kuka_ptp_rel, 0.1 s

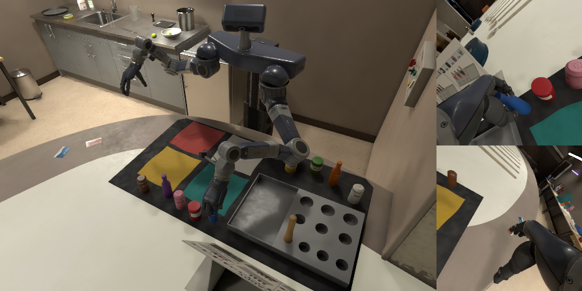R joints 82 77 -44 102 77 -100 8, 419 -421 259, 0 0 -100, 100 0 0, 96, tips 15 -12 123, 21 106 124, 4 106 125, -13 107 122, -28 104 102. L joints 52 70 -67 83 45 -78 35, 607 326 110, 0 0 -100, -97 -23 0, 30, tips 15 -22 124, 24 -68 126, 5 -67 125, -10 -41 57, -21 -41 52. Torso joints 661. Base. Camera 1011 797 989, -51 -53 -67, -69 72 -4

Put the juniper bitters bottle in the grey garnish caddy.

L: PTP_REL {A1 -0.19, A2 2.19, A3 1.42, A4 -0.08, A5 1.78, A6 -1.86, A7 -0.32}
L: GRIP(15.6)
